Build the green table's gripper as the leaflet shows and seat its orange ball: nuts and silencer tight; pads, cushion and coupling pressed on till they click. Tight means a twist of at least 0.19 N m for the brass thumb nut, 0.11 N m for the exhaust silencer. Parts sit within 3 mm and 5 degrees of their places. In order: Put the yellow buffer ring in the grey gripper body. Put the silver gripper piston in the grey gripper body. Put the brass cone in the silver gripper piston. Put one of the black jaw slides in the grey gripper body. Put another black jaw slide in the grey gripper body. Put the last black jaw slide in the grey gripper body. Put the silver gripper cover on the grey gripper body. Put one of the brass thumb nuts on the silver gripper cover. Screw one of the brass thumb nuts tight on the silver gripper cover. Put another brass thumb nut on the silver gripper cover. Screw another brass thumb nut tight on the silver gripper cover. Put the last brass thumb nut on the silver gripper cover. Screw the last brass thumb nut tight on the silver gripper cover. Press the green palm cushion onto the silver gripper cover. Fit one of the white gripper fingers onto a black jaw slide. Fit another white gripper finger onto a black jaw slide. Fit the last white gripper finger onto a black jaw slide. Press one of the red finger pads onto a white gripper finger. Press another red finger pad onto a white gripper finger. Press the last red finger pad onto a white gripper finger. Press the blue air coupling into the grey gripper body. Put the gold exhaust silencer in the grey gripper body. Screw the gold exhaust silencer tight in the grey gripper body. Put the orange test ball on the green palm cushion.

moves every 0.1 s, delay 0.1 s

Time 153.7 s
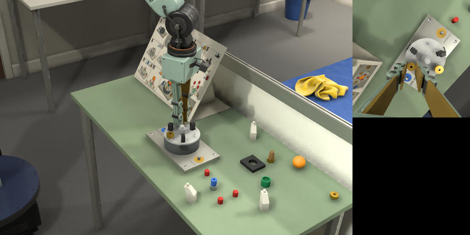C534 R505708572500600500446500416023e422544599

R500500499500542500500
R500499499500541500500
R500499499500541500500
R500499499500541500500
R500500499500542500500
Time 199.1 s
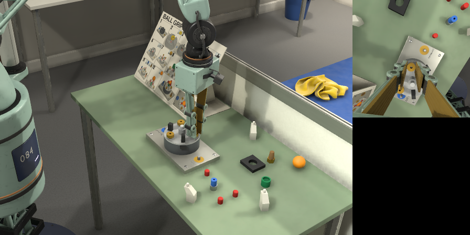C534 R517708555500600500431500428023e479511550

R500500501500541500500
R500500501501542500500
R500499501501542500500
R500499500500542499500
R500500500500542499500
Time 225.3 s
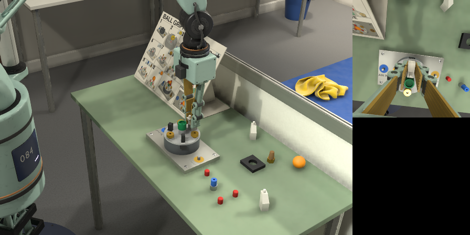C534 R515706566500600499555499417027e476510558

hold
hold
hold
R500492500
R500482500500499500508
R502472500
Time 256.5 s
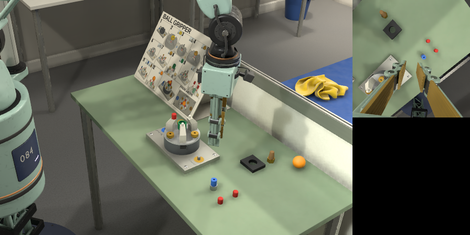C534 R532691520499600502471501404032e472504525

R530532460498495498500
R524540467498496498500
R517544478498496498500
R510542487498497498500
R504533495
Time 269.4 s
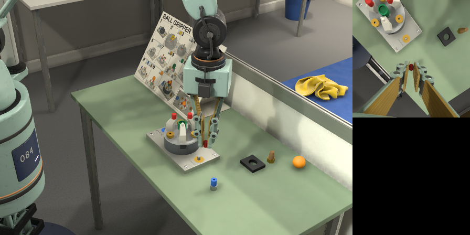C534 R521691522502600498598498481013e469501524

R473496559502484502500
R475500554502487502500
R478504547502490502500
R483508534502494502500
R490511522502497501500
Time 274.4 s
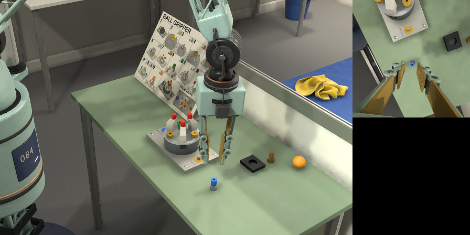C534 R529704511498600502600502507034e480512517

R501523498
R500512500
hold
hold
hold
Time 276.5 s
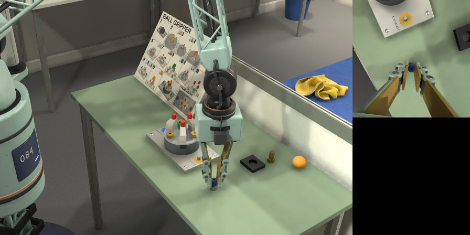C534 R530722510500600500600500507017e491526515

R499478502500499500500
R496464506500498501500
R493457512500496501500
R488453524500495501500
R482454534500493501500
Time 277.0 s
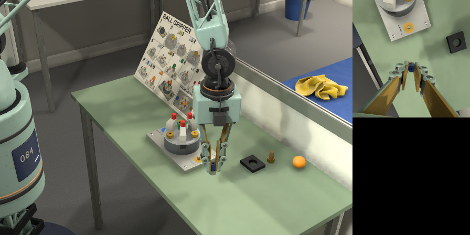C534 R527706513501600500599499511017e483515518

R478460542500492502500
R476465546501491502500
R474470550501491502500
R473474552501490502500
R472478554502490502500
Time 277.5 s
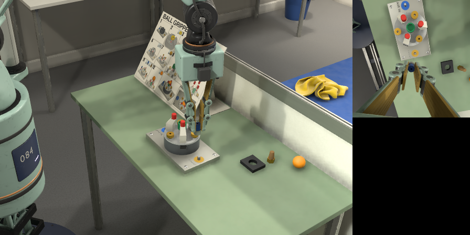C534 R516687537502600498597499525017e464497534

R471482554502490502500
R471488555502490502500
R471496556502490502500
R472511554502491502500
R474526549502491502500
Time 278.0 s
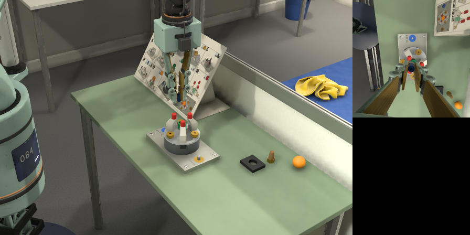C534 R501680565501600498591500542017e451489552

R481543538503492501500
R486553526503492501500
R492555515503494501500
R496550508502496501500
R498538503501497500500
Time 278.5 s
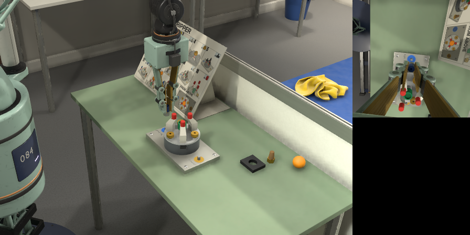C534 R493704580500600499584501553017e464503570

R499527501
R498514500
hold
hold
hold
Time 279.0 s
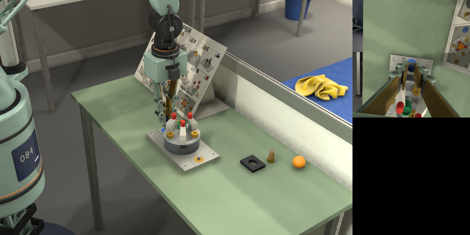C534 R492713581500600500583500555017e474512574

hold
R501502500
R501504500
R500506500
R500506500
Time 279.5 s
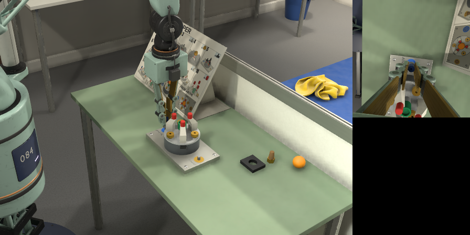C534 R493714581500600500583500555017e474513574

R500505500
R500505500
R500505500
R500505500
R500505500
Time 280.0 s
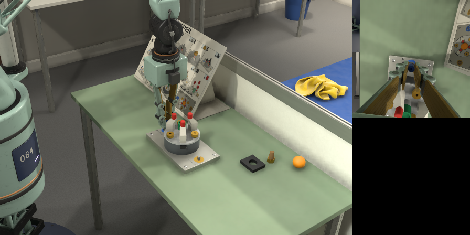C534 R493717581500600500583500555016e477516575

R500505500
R500508500
R500509500
R500509500
hold
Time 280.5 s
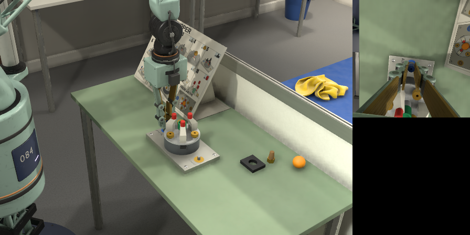C534 R493718581500600500583500555016e477516575

hold
R501500500
hold
hold
hold
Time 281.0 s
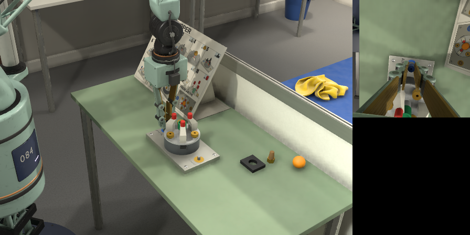C534 R493718581500600500583500555016e477516575

R500500500
hold
hold
hold
R500500500500500500510
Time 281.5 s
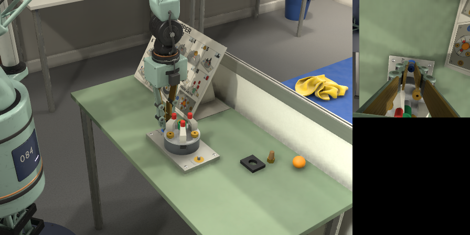C534 R493718581500600500583500555016e477516575

R500500500500500500509
hold
hold
hold
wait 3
R500494500
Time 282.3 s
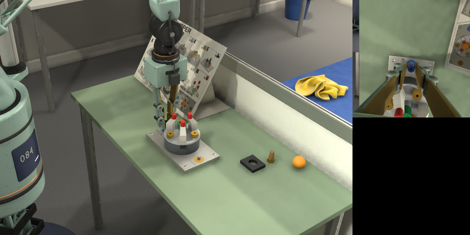C534 R493718581500600500583500555026e477516575

R500485500500500500508
R501469500500503500500
R504456499500507500500
R513448494500514500500
R525448488500520501500
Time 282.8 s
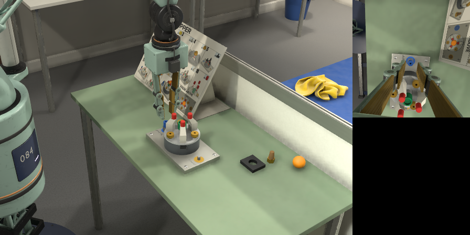C534 R494703580501600500587499550034e468507571

R540460482500526501500
R551474478500530501500
R558489475500534501500
R560497473500535500500
R559504474499536499500
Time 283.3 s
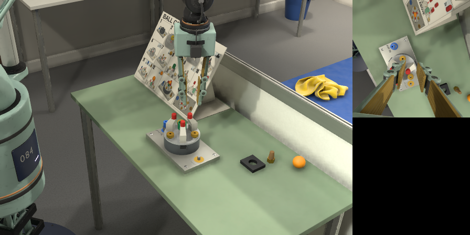C534 R517688570499600501600501500034e463498557

R558509475499536499500
R557511475499536498500
R558513474499536498500
R557515474498536498500
R558518474498535498500
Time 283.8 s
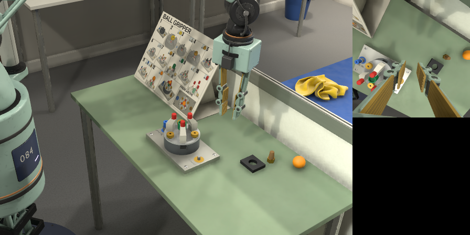C534 R547692557498600501579502439034e478510548

R558522474499532497500
R556525475499529497500
R548529479499524497500
R538532483499519497500
R523530489499512497500
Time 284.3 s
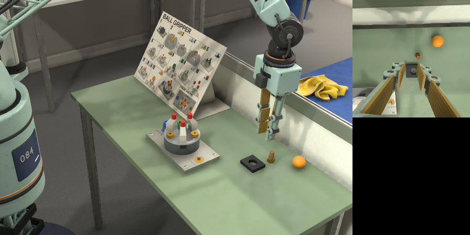C534 R574704545497600501538502408034e496530540

R511525495499506497500
R503514499
hold
hold
hold
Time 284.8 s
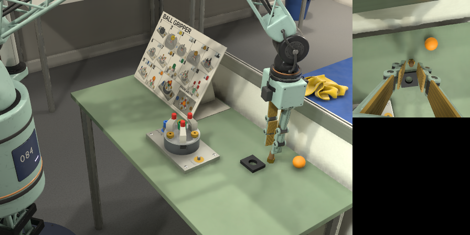C534 R578713543499600500531500405034e502539539

R500510500500501499500
R501519500
R501524500
R500520500
R500511500
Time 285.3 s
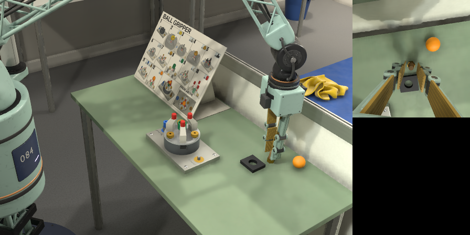C534 R579720543500600500530500405034e504543539

hold
hold
R500500500500500500466
hold
hold
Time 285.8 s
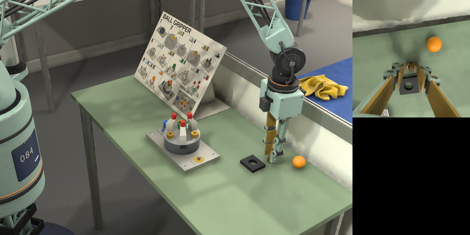C534 R579722543500600500530500405034e505545539

hold
hold
hold
hold
hold
R497491500500497500500
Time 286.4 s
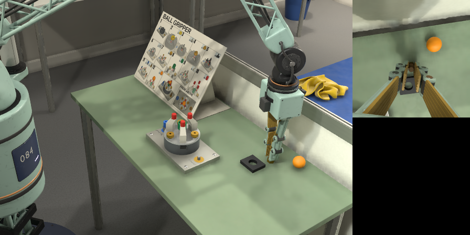C534 R579722543500600500530500405016e505545539

R493482500500491500500
R484477499500481500500
R475481499500472500500
R471488499500467501500
R472491499500466501500
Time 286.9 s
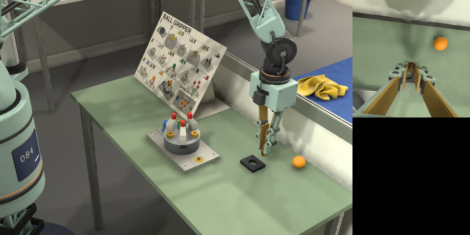C534 R571713543502600500559499419016e500536539

R475495498499465502500
R475496498499465502500
R477496499500466502500
R477497499500466502500
R477497499500466501500
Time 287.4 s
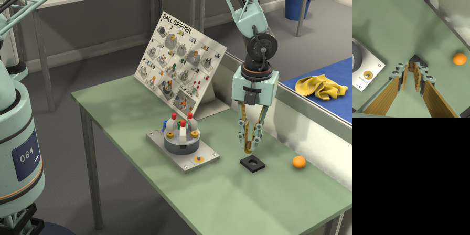C534 R558711542501600500595499470016e494527539

R477498499500466501500
R478498499500466501500
R478499499500465501500
R478498499500465501500
R477498498499466501500
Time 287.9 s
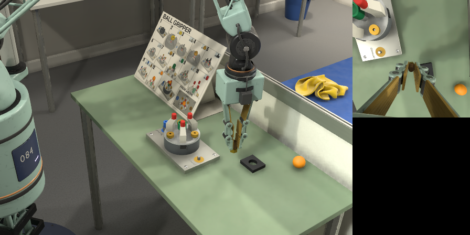C534 R546710541501600500594499533016e490522538

R477499498499466501500
R476499499500466501500
R474499499500466501500
R472500499500466501500
R469502499500466501500
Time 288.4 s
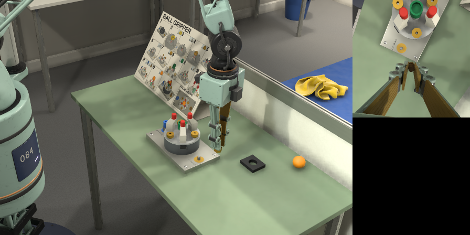C534 R533709541501600500557499582016e485517538

R468504498500468501500
R474507498500477501500
R482510499500486501500
R491508500
hold
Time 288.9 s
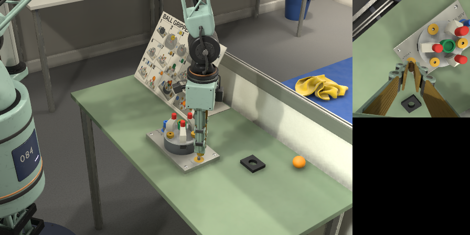C534 R520713540501600500517500598016e484515538

R499499500500500501500
R500500500
hold
hold
R500502500
R500504500
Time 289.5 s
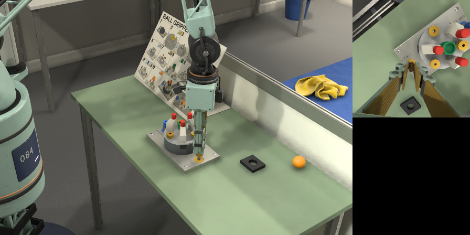C534 R520713540500600500517500599016e484516538

R500505500
R500505500
R500505500
R500505500
R500505500
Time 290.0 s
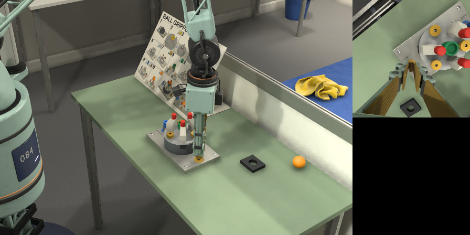C534 R520716540500600500517500599016e486518538

R500504500
R500503500
R500500500
hold
hold
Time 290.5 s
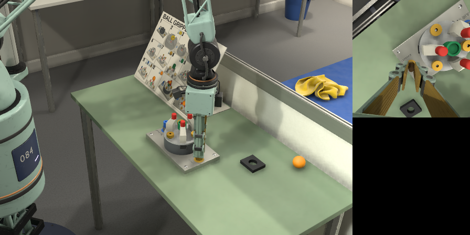C534 R520717540500600500517500599016e487519538

hold
hold
hold
R500500500500517500500
R500500500500535500500
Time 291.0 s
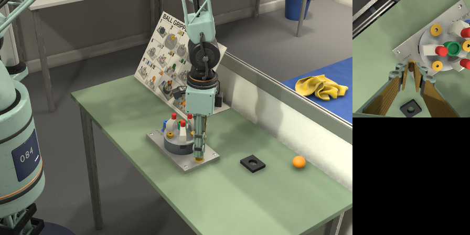C534 R520717540500600500517500599016e487519538

R500500500500542500500
R500500500500541500500
R500500500500542500500
R500500500500543500500
R500500500500542500500
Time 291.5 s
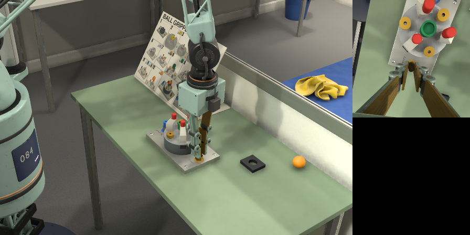C534 R520717540500600499582500557016e487519539

R500500500501542500500
R500500500500543500500
R500500500500542500500
R500500500501542501500
R500500500502543500500
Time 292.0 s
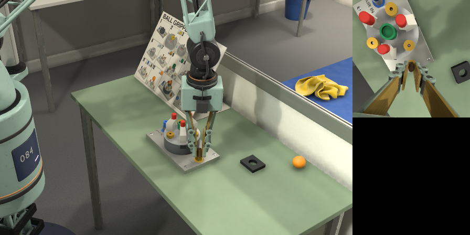C534 R520717540500600499600500492016e487519539

R500500500500543500500
R500500500499542500500
R500500500500542501500
R500500500501543500500
R500500500501543500500
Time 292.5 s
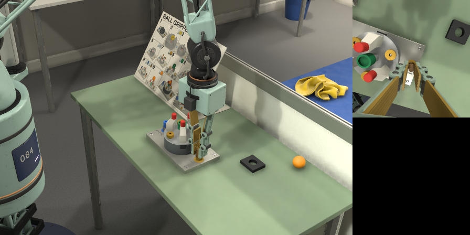C534 R520717540500600499565499424016e487519539

R500500500500542501500
R500500500500542501500
R500500500501542500500
R499500500500542500500
R500501500500542500500
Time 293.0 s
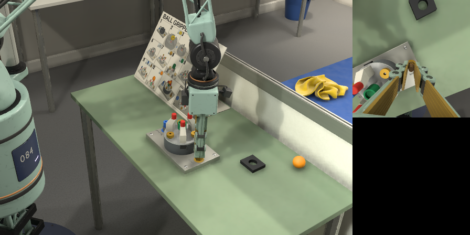C534 R520717540500600500493500400016e487519538

R500501500500543500500
R500500500500542500500
R500500501501542500500
R500500501500542501500
R500501500500542500500
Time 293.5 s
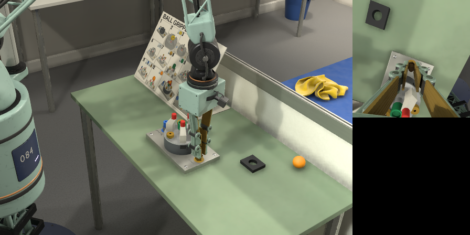C534 R520717540500600500425500434016e487519538

R500501501500542500500
R500501501501542500500
R500501501501542500500
R500501500500542500500
R500501501500542500500
